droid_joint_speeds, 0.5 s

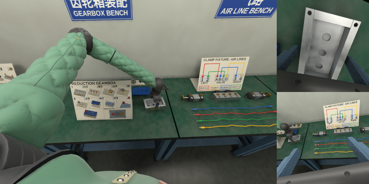R joints -13 48 69 135 -81 92 -9, 421 -583 1372, 77 40 -50, 46 -89 1, 110. L joints 91 25 -125 101 -98 55 14, 701 45 862, 0 0 -100, -91 -42 0, 108. Torso joints 826. Base. Head 16 47. Camera 137 17 1585, 65 19 -74, 28 -96 0

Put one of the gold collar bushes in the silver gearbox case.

[0.00, -0.01, 0.00, 0.00, 0.00, 0.00, -0.01, 0.00, 0.12, 0.03, 0.00, 0.11, 0.06, 0.04, 0.03, 0.02, 0.005, 0.000, 0.000, 0.000, 0.00, 0.00]
